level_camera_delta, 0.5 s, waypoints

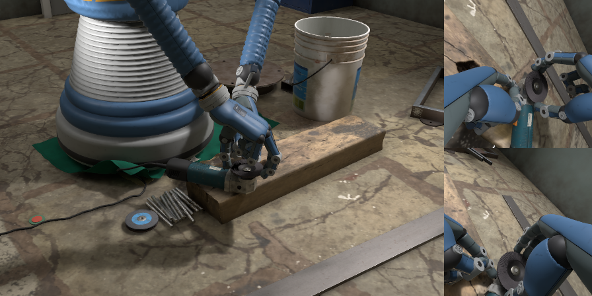R 87 790 1306, 1 100 1, 95 -1 -30, 92, tips 24 14 198, 42 132 200, 10 131 200, -19 69 90. L 18 802 1404, -66 26 -70, -64 -69 35, 0, tips 55 -124 151, 50 -176 193, 10 -65 103, -18 -60 95. Camera 976, 1 49 87, 100 -1 0

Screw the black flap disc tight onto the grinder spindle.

R497499499499571502486t504530498i499486499m501487498r500500500 L497497498499501500500t500500500i500500500m500500500r500500500
